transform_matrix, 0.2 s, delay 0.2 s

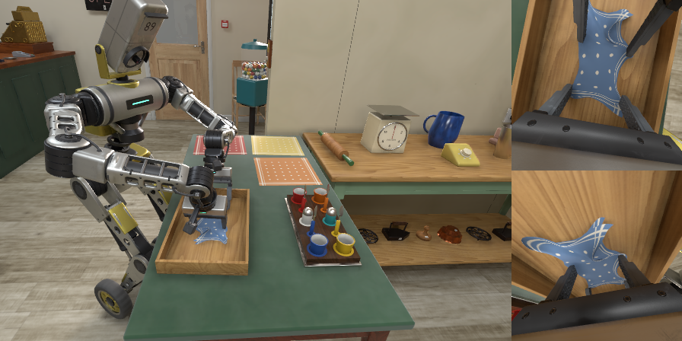R 512 -167 22, -17 38 -91, -91 -41 0, 76. L 466 -82 22, 17 -34 -92, -89 -46 0, 86. Base. Camera 907 -696 543, -38 80 -46, 89 45 4
right matrix: 0.377 -0.910 -0.171 0.512 -0.827 -0.414 0.380 -0.167 -0.417 -0.002 -0.909 0.022; gripper: 0.076
left matrix: 0.421 -0.890 0.174 0.466 -0.823 -0.456 -0.340 -0.082 0.382 0.000 -0.924 0.022; gripper: 0.086
base: 0.000 0.000 0.000

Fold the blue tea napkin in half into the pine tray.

right matrix: 0.370 -0.909 -0.193 0.508 -0.832 -0.416 0.367 -0.166 -0.414 0.025 -0.910 0.001
left matrix: 0.424 -0.890 0.167 0.467 -0.833 -0.456 -0.313 -0.085 0.355 -0.006 -0.935 0.001; gripper: 0.083
